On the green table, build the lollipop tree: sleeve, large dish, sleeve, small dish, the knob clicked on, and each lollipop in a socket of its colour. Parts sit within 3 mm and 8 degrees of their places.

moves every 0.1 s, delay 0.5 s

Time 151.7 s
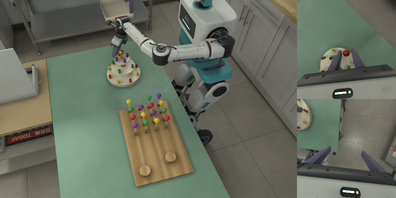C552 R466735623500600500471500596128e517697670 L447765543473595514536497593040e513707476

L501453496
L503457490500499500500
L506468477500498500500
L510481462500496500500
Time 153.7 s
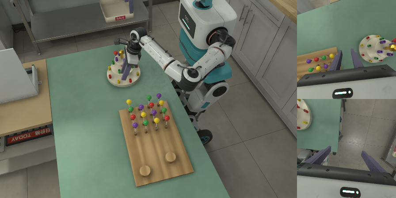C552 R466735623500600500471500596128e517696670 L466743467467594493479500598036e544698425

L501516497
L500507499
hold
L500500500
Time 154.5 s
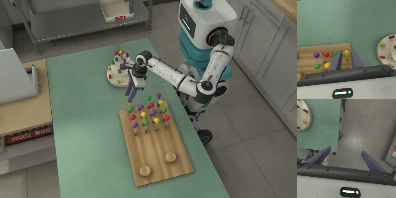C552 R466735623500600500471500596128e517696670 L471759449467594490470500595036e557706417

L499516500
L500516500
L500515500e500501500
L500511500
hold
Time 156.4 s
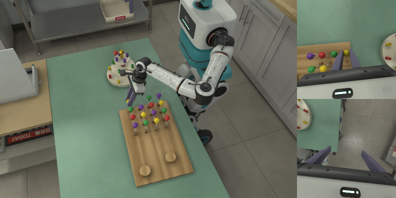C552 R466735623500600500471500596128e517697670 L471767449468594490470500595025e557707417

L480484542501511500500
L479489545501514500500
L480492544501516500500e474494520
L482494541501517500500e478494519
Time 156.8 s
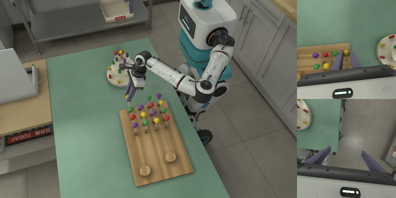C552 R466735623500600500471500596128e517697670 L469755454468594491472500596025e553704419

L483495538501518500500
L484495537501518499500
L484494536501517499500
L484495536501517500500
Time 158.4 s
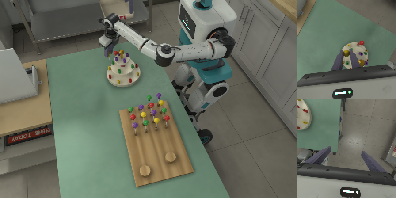C552 R466735623500600500471500596128e517696670 L439746523480595522561494579025e514697472

hold
hold
hold
L500502499499500500500
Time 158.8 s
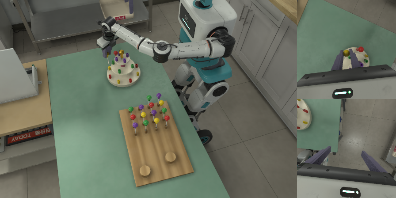C552 R466735623500600500471500596128e517696670 L436757529480595523564495577025e514704475

L499505499
L499508500
L499509500
L500509500
L500509500
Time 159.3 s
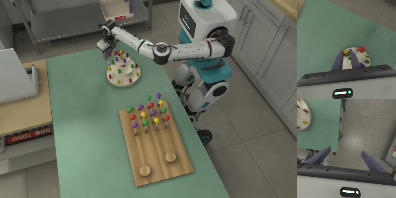C552 R466735623500600500471500596128e517696670 L436759528480595523564495577025e514704475

L499509500
L499507500
L500503500499500500500
hold
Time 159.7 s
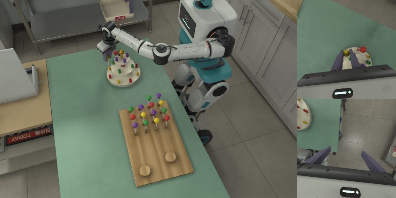C552 R466735623500600500471500596128e517696670 L436763528480595523564495577025e514706475

hold
hold
L500501499500500499515
hold
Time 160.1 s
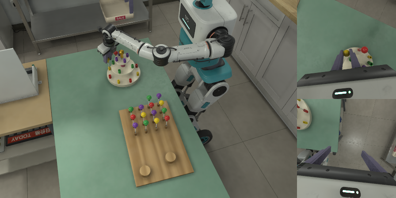C552 R466735623500600500471500596128e517696670 L436766529480595522564495577025e514708476

L500501500500500500500
hold
L500499500
hold
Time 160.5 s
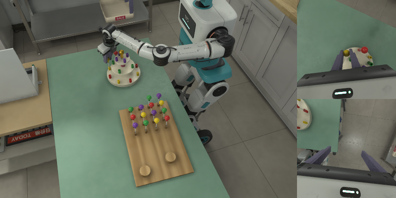C552 R466735623500600500471500596128e517696670 L436766528481596522564495577025e514708476

L500496500
L500489500
L500481500
L500475500
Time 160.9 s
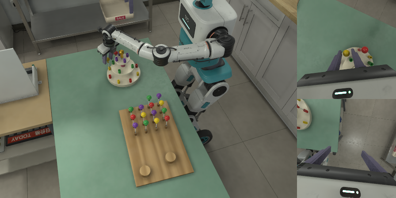C552 R466735623500600500471500596128e517696670 L436766528481596522564495577040e514708476

L500468500
L500458501
L502454499e502472504
L506457494500499500500
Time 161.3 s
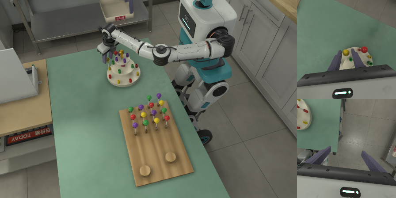C552 R466735623500600500471500596128e517696670 L436761528481596522564495577040e513705476

L513467484499496500500
L525480474499492500500
L532492467500488500500
L533501465500484499500
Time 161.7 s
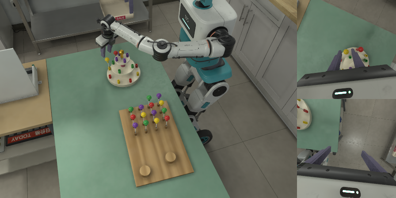C552 R466735623500600500471500596128e517696670 L436744528481595523564495577040e513696478

L531507467500482499500e519502457
L529508471500482499500e519503463
L527507473500482499500e517502471
L524507474500482498500
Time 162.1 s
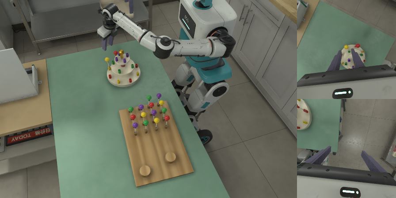C552 R466735623500600500471500596128e517696670 L446734518477595519554496584040e518692462

L523507475499482498500
L522506477499482499500
L522506477499482499500
L521506477500482499500
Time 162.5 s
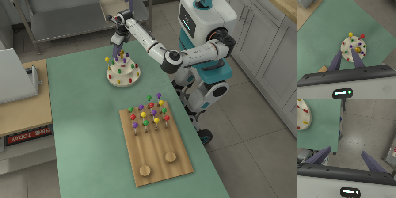C552 R466735623500600500471500596128e517696670 L457736506473595513533496594040e526694444

L521506478500483499500
L521506478499483499500
L521505478499482499500
L521505478500482499500
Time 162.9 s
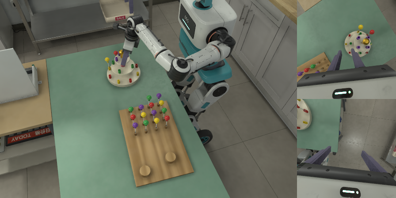C552 R466735623500600500471500596128e517696670 L468739494472596503502497600040e533695436

L522506477500482498500
L523506477500482498500
L523506477499482499500e517499488
L524506476499482499500e519497488
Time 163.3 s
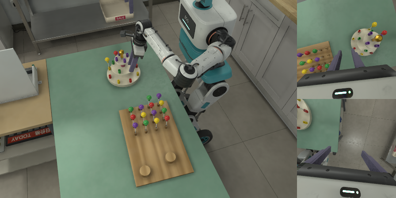C552 R466735623500600500471500596128e517696670 L476741485472596496478498598040e540696429

L526506475500482499500e522500487
L527506473500482499500
L530508470500482499500
L533510467500483499500
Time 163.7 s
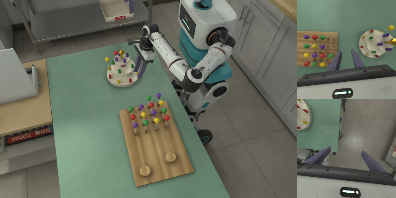C552 R466735623500600500471500596128e517696670 L486744475476596489452498588040e547697423

L534514467500485499500
L533519469500488499500
L525520476499493499500
L514519486499497499500
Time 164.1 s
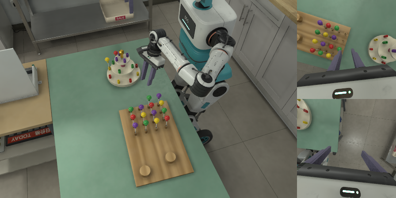C552 R466735623500600500471500596128e517697670 L498747463480596482430499571040e559698417

L506514494
hold
hold
hold
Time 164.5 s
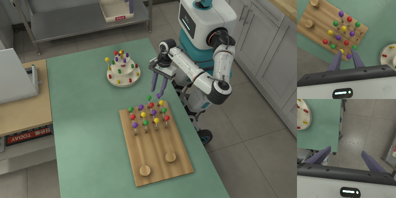C552 R466735623500600500471500596128e517697670 L512754449485597479416499555040e576702411

hold
L500506501501499500500
L500513502
L501517501
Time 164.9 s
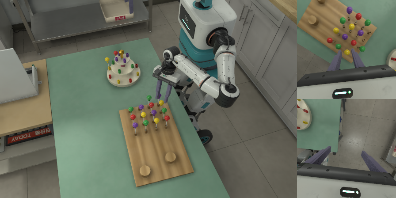C552 R466735623500600500471500596128e517697670 L515758447486597478416500554040e578703411

L500517500
L500516500
L500514500
L500508500
